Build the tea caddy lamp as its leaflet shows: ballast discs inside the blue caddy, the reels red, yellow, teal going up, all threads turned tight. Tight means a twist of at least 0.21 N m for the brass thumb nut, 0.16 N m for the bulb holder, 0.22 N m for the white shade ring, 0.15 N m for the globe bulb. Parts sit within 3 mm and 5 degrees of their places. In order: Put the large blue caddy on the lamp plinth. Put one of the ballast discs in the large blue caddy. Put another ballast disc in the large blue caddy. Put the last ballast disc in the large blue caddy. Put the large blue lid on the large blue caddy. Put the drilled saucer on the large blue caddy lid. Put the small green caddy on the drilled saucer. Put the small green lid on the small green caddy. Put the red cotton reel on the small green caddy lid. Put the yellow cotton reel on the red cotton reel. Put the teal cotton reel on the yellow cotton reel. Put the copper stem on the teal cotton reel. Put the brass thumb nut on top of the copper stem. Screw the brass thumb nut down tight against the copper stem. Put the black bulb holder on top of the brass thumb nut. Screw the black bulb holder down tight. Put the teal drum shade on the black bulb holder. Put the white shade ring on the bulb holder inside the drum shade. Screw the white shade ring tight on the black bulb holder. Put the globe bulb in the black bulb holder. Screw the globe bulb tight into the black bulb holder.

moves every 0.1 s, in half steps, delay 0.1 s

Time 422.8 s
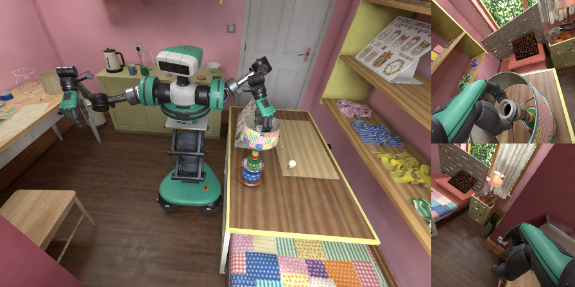C540 R347640451517599500503499400039t515510625i515583626m506544574r490540566l479539559e329658528 L557640449500600500453500588038t515481624i524428626m506428625r490458556l478458551e570605551

L501512502
L500512500
L500510500
L500512500
L500512500
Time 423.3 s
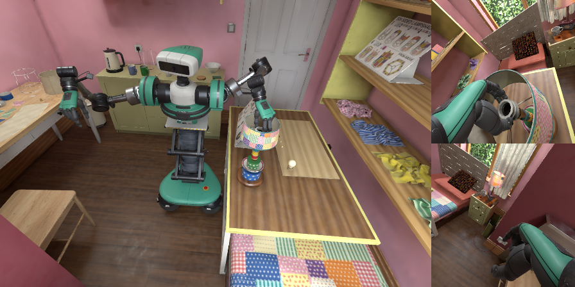C540 R347640451517599500503499400039t515510625i515583626m506544574r490540566l479539559e329658528 L557643449500600500453500588038t515481624i524428626m506428625r490458556l478458551e570605552

L500512500
hold
L500500500
hold
hold
hold
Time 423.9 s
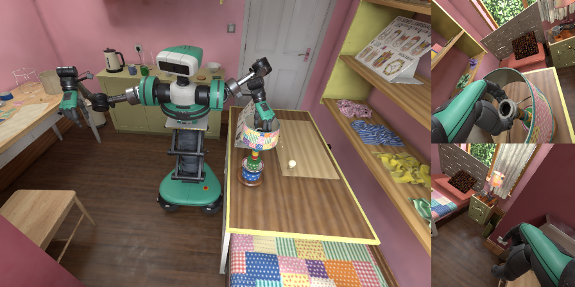C540 R347640451517599500503499400039t515510625i515583626m506544574r490540566l479539559e329658527 L557644449500600500453500588038t515481624i524428625m506428625r490458556l478458551e570606552

hold
L500500500500538500500
L500498500501578502500t501484497i499509498m500508498r500499500
L498498501501602502500t501483497
L500500500501604502500
L498500501500604500500
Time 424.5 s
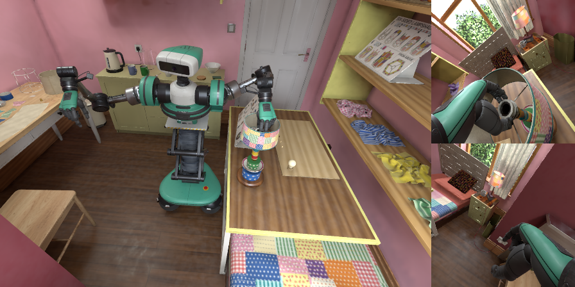C540 R347640451517599500503499400039t515510625i515583626m506544574r490540566l479539559e329658527 L557644448500600500502500600038t515481624i524428625m506428625r490457556l478458551e576617553

L498498501500602500500
L498498501500602500500
L498500501501596502500
L498500501500564500500
L498498501502528499500
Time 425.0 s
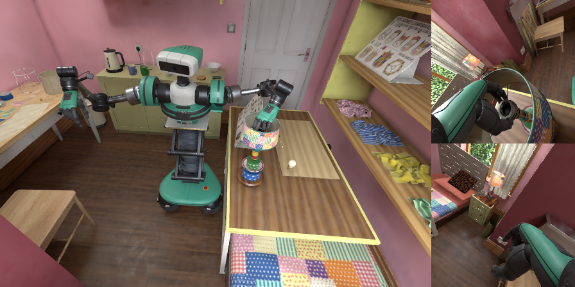C540 R347640451517599500503499400039t515510625i515583626m506544574r490540566l479539559e329658527 L556645448499600499576501565038t515481624i524428625m506429625r490457556l478458551e583631539

hold
hold
hold
L502498504500498500500t500491499i499504499m500504499
L503498505500488500500t500501500i500501500m500501500
L503498505499456498500i500499500m500499500
